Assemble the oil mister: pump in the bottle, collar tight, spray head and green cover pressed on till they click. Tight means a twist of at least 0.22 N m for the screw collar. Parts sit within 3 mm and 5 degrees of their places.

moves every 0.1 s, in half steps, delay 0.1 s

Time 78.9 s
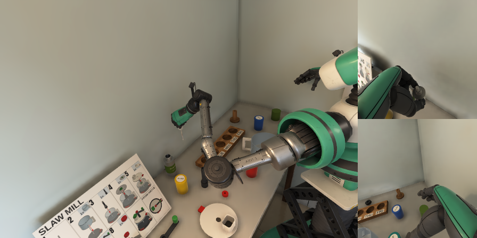C533 R654640510432570480472500596096t515488623i521606624m504606625r487607622l472604602e718679458 L478648460490591541597500524009t515470624i515438625m506455563r490458556l478458551e515642370

L429492425499484502500
L432502430500484500500
L441518441500486500500
L463530463499490502500
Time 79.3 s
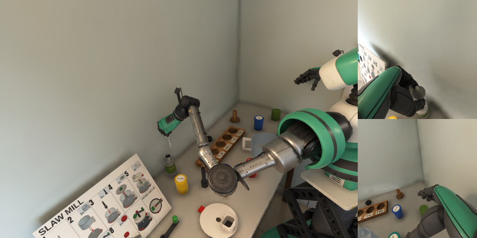C533 R654640510432570480472500596096t515488623i521606624m504606625r487607622l472604602e718679458 L463648445486590540594499535009t515470624i515438625m506455563r490458556l478458551e517642362

L486534485
L498522499
hold
hold
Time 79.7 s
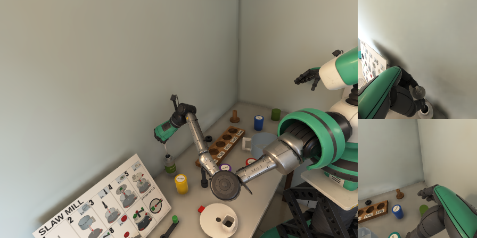C533 R654640510432570480472500596096t515488623i521606624m504606625r487607622l472604602e718679458 L459653441484591539593500538009t515470624i515438625m506455563r490458556l478458551e519648360

hold
L506520499
L511540498500500503500
L508554499
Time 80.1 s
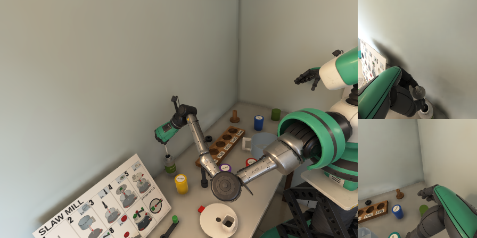C533 R654640510432570480472500596096t515488623i521606624m504606625r487607622l472604602e718679458 L460656441484591539593501538009t515470624i515438625m506455563r490458556l478458551e520649360

L504560501
L502562501e516524489
L500556500e514518488
L500542500
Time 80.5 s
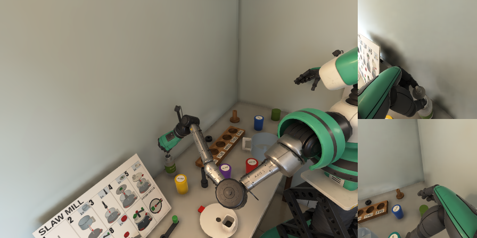C533 R654640510432570480472500596096t515488623i521606624m504606625r487607622l472604602e718679458 L461669441483590539593502538009t515470624i515438625m506455563r490458556l478458551e524656358

L500530500
L500524500
L500524500
L500524500
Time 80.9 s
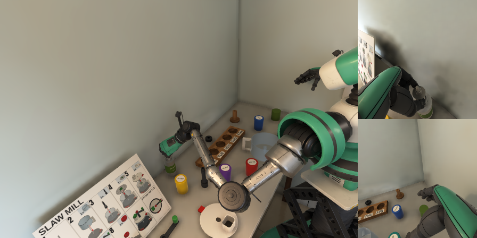C533 R654640510432570480472500596096t515488623i521606624m504606625r487607622l472604602e718679458 L461676441482590539593502538009t515470624i515438625m506455563r490458556l478458551e526659357

L500522500
L500512500
hold
L503500500
